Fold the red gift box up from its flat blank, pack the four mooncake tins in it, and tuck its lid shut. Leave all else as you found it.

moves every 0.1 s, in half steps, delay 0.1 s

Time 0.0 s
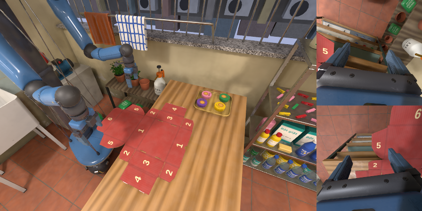C545 R425635341500600500525500597094e359600379 L452648456500600500526500597094e381604489

hold
B501500500
B503499499
L500500500 B507498498
B510497497
B513496497
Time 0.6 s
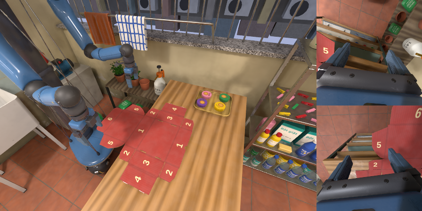C545 R426635340500600500526500597094e361600377 L453648455500600500526500597094e383604488

B516495496
R501500499 B520494495
B522493494
B524492494
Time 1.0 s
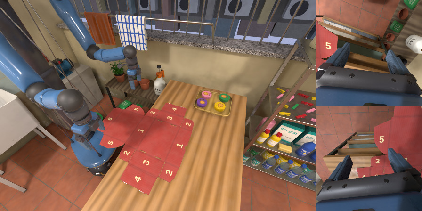C545 R431635334500600500527500596094e367600372 L460648448500600500527500596094e391604482

B526492494
B529491493
B530490492
B532490492
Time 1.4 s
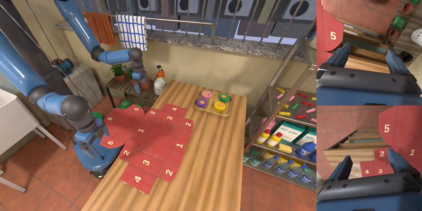C545 R439635325500600500529500596094e376600364 L471648439500600500529500596094e402604473

B533490492
B534489491
B535489491
B535489491
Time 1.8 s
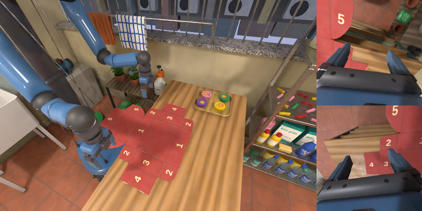C545 R449635313500600500532500595094e386600354 L483648426500600500532500595094e416604463

B535489491
B535489491
B534489491
B533489491
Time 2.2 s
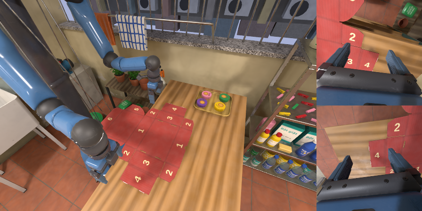C545 R457635302500600500534500594094e395600346 L495648414500600500534500594094e427604454

B532490492
B531491492
B529491493
B526492493
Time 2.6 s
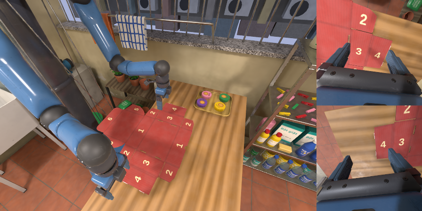C545 R466636291500600500536500593094e404600336 L506648402500600500536500593094e439604443

B524492494
B522493494
B520494495
B517495496
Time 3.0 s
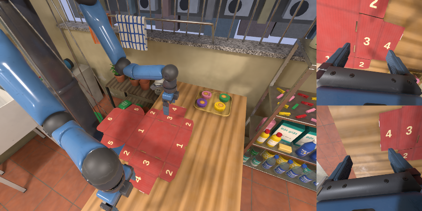C545 R473636281500600500538500592094e413600327 L515648391500600500538500592094e450604433

B514496497
B510497497
B507498498
hold
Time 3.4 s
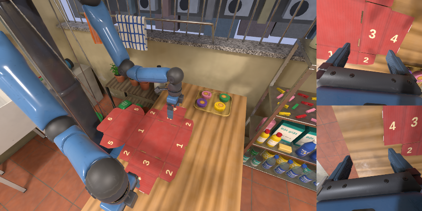C545 R476636276500600500539500592094e416600323 L520648386500600500539500592094e454604429

hold
hold
R482510544500500497460 L473500524497500497460
R468522586500500494460 L448502544494500494460
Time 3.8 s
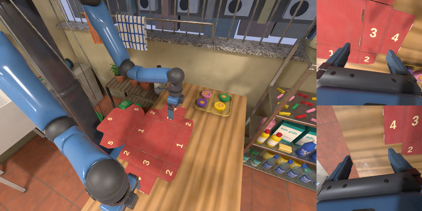C545 R476635276500600500539500592094e416600323 L520648386500600500539500592094e454604429

R458526605500500492460 L436502555494500494460
R456524606500502492460 L435500557494500494500
R459526603500502492466 L436502555494500494500
R461526599501500493500 L439504552494502494460
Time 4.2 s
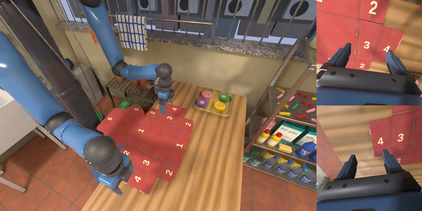C545 R467641299506600499540498592054e397609341 L506648398505600495539503592076e435610443

R461528599501500493500 L444510548496502496472
R463530599500500494500 L449516543494500497500
R468538586503500497500 L460526531496500504500
R473548569507500499500 L476536518499500510500
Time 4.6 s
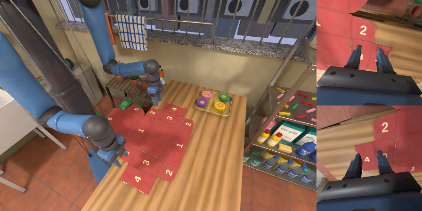C545 R459648321511599499540496592041e379611351 L494651408508599491540506591041e420611451

R489564542513500507500 L490550507501502516500
R500572517517500514500 L499556499500502517500
R506548503514500511500 L504536496500500511500
L503512497
